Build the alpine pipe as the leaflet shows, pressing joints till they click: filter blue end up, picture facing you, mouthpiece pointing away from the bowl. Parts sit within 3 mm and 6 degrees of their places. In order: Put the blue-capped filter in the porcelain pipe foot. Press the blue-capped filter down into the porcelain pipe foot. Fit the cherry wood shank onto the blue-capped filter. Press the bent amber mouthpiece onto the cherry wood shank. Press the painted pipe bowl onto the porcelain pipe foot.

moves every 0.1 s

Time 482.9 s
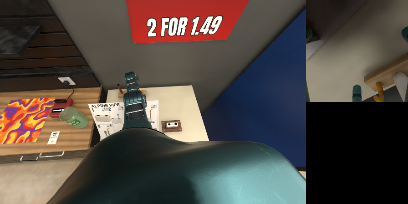C560 R472695352500600500462500592148t500416653i573542653m427542653e480613309

hold
R503498504502499499500t500506500i495497500m505497500
R506495511504498498500t500512500i490494500m510494500
R510492519507496496500t500511500i490494500m510494500
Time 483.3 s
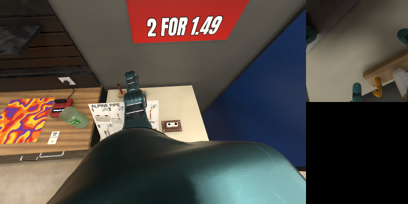C560 R473694354501600503460498592138t500422653i567539653m433539653e480613308

R513489526510493494500t500509500i491495500m509495500
R512486528511489492500t500506500i491495500m509495500
R509484529511484491500t500505500i491495500m509495500
R502482525508481492500t500505500i491495500m509495500
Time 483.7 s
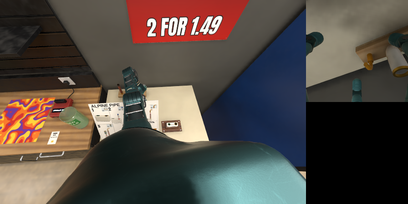C560 R479687368511597521442489581111t500433653i554531653m446531653e479613308

R495480519504478493500t500507500i491495500m509495500
R489478513501477494500t500508500i490494500m510494500
R485479507498476496500t500508500i490494500m510494500
R483480502498476497500t500508500i490494500m510494500
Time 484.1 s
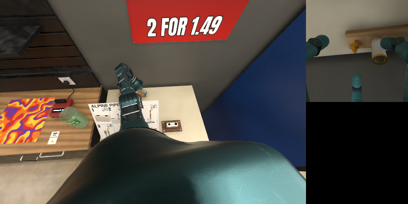C560 R474678373509597525417494555087t500443653i542525653m458525653e475613307

R482480499499476498500t500508500i490494500m510494500
R481482496499476499500t500508500i489494500m511494500
R482482494500476499500t500510500i489494500m511494500
R482483492501475499500t500512500i489493500m511493500
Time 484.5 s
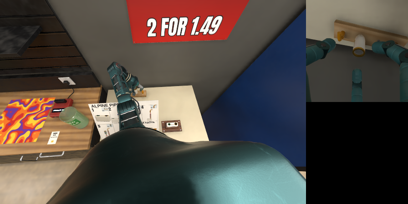C560 R466670371502596526403496522060t500455653i530517653m470517653e472620300

R482484490501475499500t500512500i489493500m511493500
R483484489501476499500t500513499i489493499m511493499
R483484489501476499500t500513499i494497499m506497499
R483485488502475500500t500513500i495497500m505497500
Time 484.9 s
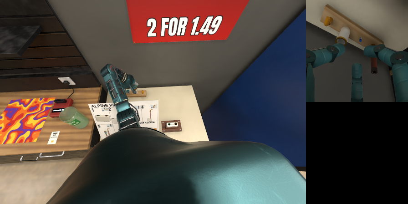C560 R458662366493596527401497485032t500471652i519511652m481511652e472627293

R483486487502475500500t500512500
R483487487503476499500t500503498i493496497m507496497
R484487487503477499500t500512494i481489490m519489490
R486488488503479499500t500503499i496498498m504498498
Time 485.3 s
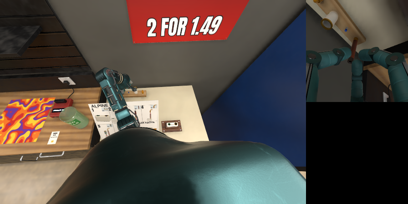C560 R450657361485595527413500451005t500483649i507504648m493504648e472632286

R488490490503482500500t500510497i492495495m509495495
R490493492503485500500t500513494i486492490m514492490
R492495493502489500500t500496503i509505504m491505504
R495496496501493500500
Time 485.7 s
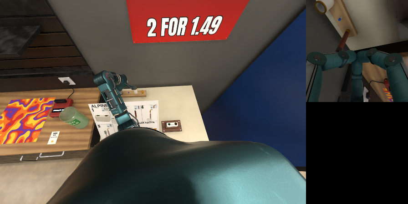C560 R446653357480594527424502435006t500487650i509505649m491505649e472635282

Ri510506505m490506505
hold
hold
R500499500
R500495500e500495500
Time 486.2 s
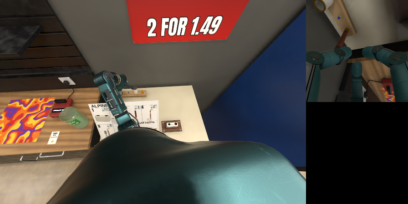C560 R446653357479594527425502434021t500481652i516510652m484509652e472635282

R500490500e500490499
R500488500e500488499
R500493500e500493499
R500498500
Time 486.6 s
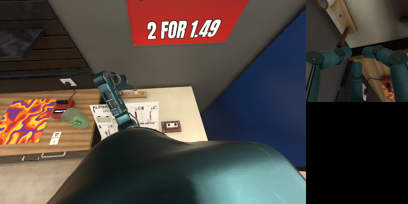C560 R446653357479594527425502434021t500481652i517510652m484509652e472635282

hold
hold
hold
hold
B506500498
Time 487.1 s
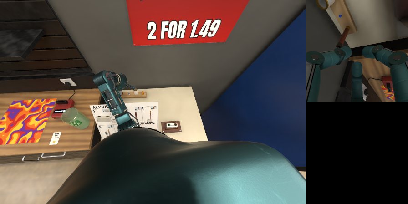C560 R446653357479594527425502434021t500481652i517510652m484509652e472635282

B519500492
B535500485
B546499481
B550499479
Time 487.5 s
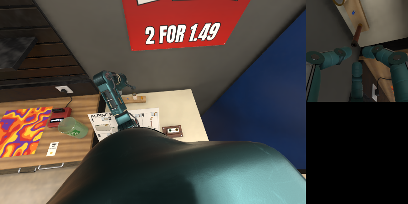C560 R446653357479594527425503434021t500481652i517510652m484509652e473635280

R499503505 B546499481
B535499486
B519500493
hold
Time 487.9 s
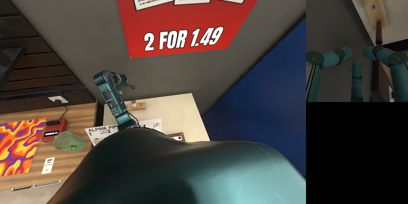C561 R446654356480594526425502434021t500481652i517510652m484509652e473635280

hold
hold
hold
hold
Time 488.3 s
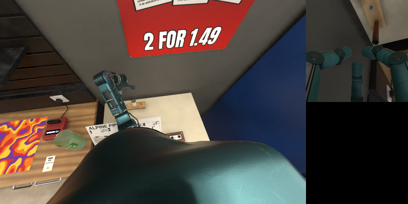C560 R446653357479594527425502434021t500481652i517510652m484509652e472635282

hold
hold
hold
hold
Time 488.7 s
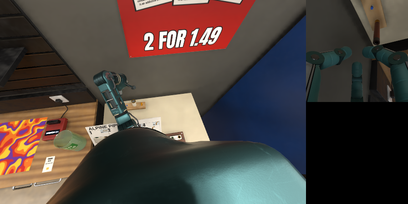C560 R446653357479594527425502434021t500481652i517510652m484509652e472635282

hold
R499502501498500497500
R499504501495500495500
R499505500493500493500
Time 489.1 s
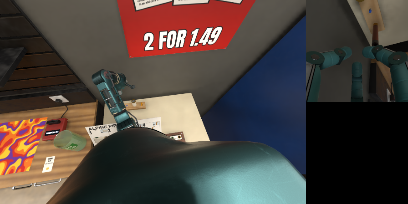C560 R446654357484596522425503434021t500481652i517510652m484509652e471634283

R499506499491500491500
R499514498489500491500
R499522498489500494500
R501526498493500499500
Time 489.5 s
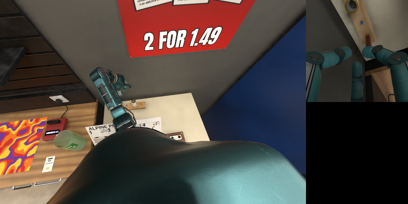C560 R446662356495600507426501433021t500481652i517510652m484509652e468629288

R502527498499500505500
R502524497502500506500
R501517497502500505500
R500509499502500503500
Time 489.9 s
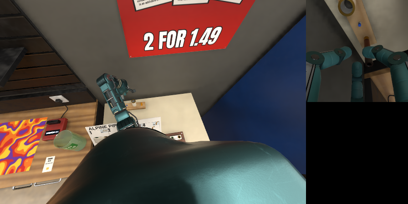C560 R446671355487599509426496433021t500481652i517510652m484509652e471633284

R500503500
hold
hold
R500510500498500499500
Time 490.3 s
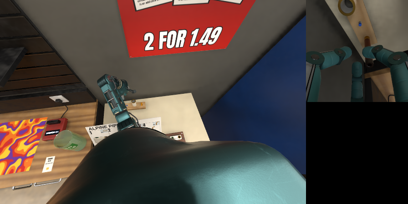C560 R446671355487599509426497433021t500481652i517510652m484509652e472634283

R500520500497500499500
R499527500495500498500
R499532500494499497500
R499537500493499497500
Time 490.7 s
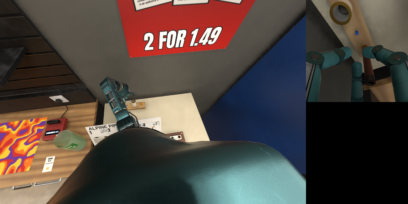C560 R446684355491600501426494433021t500481652i517510652m484509652e471632285

R500538501493500497500
R500536501495500498500
R500532500498500499500
R500526499
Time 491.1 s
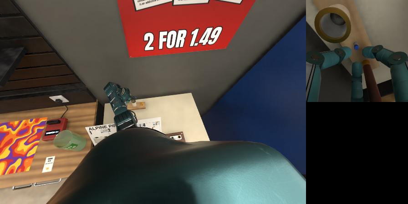C560 R446699355494600494426491434021t500481652i517510652m484509652e469628290

R500521499500500500500
R500516500
R500511500
R500506500
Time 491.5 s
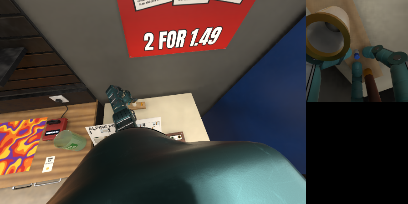C560 R446706354494600494426491433021t500481652i517510652m484509652e468626292

hold
hold
hold
R500501500t500505500i496498500m504498500
hold
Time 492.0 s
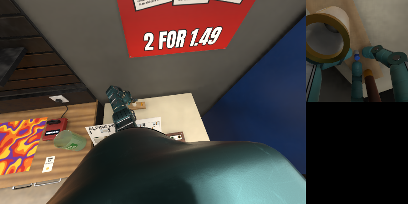C560 R446706355494600494426491433017t500483652i515509652m485509653e467626292

Rt500505500i496498500m504498500
Rt500505500i496497500m504497500
Rt500505500i496498500m504498500
Rt500505500i496497500m505497500
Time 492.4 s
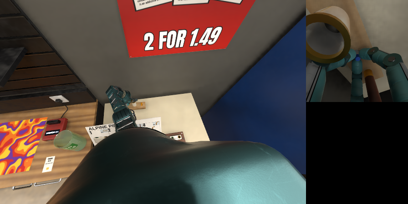C560 R446706355494600494426491433007t500489653i511506653m489506653e467625292

Rt500501500i495497500m505497500
Rt500503498i495497497m505497497
Rt500509495i488493492m512493492
Rt500515492i482490487m518490487
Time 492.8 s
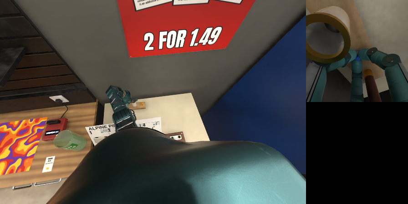C560 R446706355494600494426491433004t500490652i509505652m491505652e467625292

R500499500t500515491i482489487m518489487
R500494500t500514492
R500487500
R500482500
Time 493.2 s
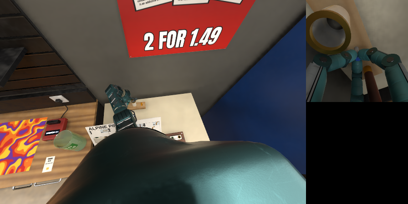C560 R446702355493600494426491433003t500491652i509505652m491505652e468627291

R500479501499501499500
R502473502499501498500
R505466502499501498500
R511460501500502498500
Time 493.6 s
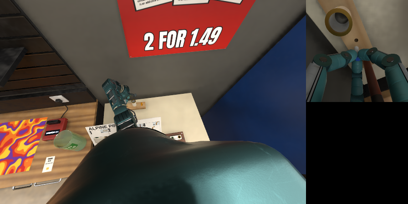C560 R448689355496600493425492435003t500491652i509505652m491505652e469628290

R518456499501503498500
R525456495503503498500
R531458493504503498500
R536464490505503499500
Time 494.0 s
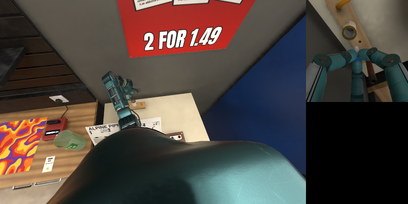C560 R459671354498600499421498438003t500491652i509505652m491505652e473632287

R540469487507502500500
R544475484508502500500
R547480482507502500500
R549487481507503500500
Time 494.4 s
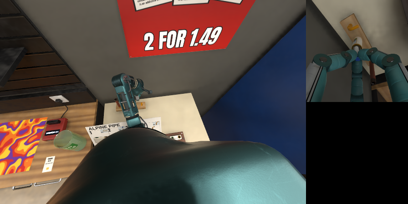C560 R478660347497599511420504441003t500491652i509505652m491505652e482639279

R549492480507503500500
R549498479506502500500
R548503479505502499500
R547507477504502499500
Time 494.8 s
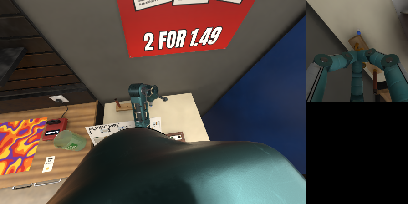C560 R499660338497598520417509444000t500493651i506504650m494503650e492645267

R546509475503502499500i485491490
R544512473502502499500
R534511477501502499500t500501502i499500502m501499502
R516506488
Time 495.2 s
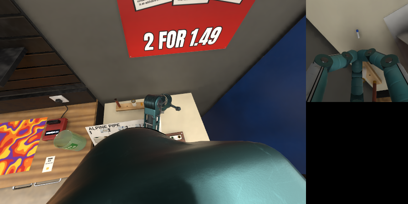C560 R516664328498597523416511447000t500492652i507504652m493504652e497649253

Rt500503501i498499501m502499501
Rt500505498i495497497m506497497
R500500501500500500500t500505497i493496496m507496496
Rt500490503i506504502m494504502
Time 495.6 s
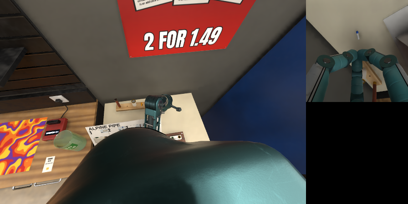C560 R516664328499597523416511447000t500492653i507504653m493504653e498649252

Rt500462507i527516507m468518507
R500500499t500439504i554531504m454527505
Rt500446498i554531498m450529499
Rt500465494i539522493m466520495
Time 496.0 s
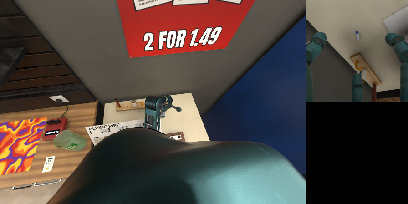C560 R516664328498597523416511447117t500431657i559534658m445532658e498649252

Rt500479494i521512493m476514493
Rt500489496
R500500500t500494498
Rt500503500i499499500m499500499
